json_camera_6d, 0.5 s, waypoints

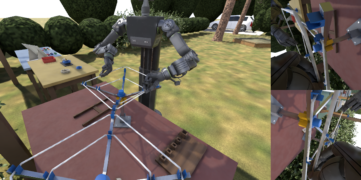R -216 -95 786, -66 73 -17, 67 47 -57, 0, tips 14 35 104, 20 43 105, 5 39 102, -8 36 47, -18 35 42. L 53 4 626, -58 78 -25, 68 29 -67, 0, tips 14 -33 104, 20 -43 105, 5 -37 103, -8 -36 47, -18 -35 43. Base. Camera 641, 1 -86 -52
{"right": {"position": [-0.216, -0.095, 0.786], "rotation": [0.334, 0.494, 0.803, 0.671, 0.473, -0.570], "gripper": 0.000, "thumb": [0.014, 0.035, 0.104], "index": [0.020, 0.043, 0.105], "middle": [0.005, 0.039, 0.102], "ring": [-0.008, 0.036, 0.047], "little": [-0.018, 0.035, 0.042]}, "left": {"position": [0.053, 0.004, 0.626], "rotation": [0.450, 0.559, 0.696, 0.680, 0.291, -0.673], "gripper": 0.000, "thumb": [0.014, -0.033, 0.104], "index": [0.020, -0.043, 0.105], "middle": [0.005, -0.037, 0.103], "ring": [-0.008, -0.036, 0.047], "little": [-0.018, -0.035, 0.043]}, "base": [0.000, 0.000, 0.000]}

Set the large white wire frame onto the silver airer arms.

{"right": {"position": [-0.214, -0.082, 0.795], "rotation": [0.336, 0.487, 0.806, 0.678, 0.469, -0.566], "gripper": 0.000, "thumb": [0.014, 0.038, 0.103], "index": [0.020, 0.042, 0.104], "middle": [0.005, 0.038, 0.102], "ring": [-0.009, 0.035, 0.047], "little": [-0.018, 0.035, 0.042]}, "left": {"position": [0.052, 0.016, 0.635], "rotation": [0.451, 0.556, 0.698, 0.680, 0.293, -0.672], "gripper": 0.000, "thumb": [0.014, -0.036, 0.103], "index": [0.020, -0.042, 0.104], "middle": [0.005, -0.036, 0.102], "ring": [-0.009, -0.036, 0.047], "little": [-0.018, -0.034, 0.044]}, "base": [0.000, 0.000, 0.000]}
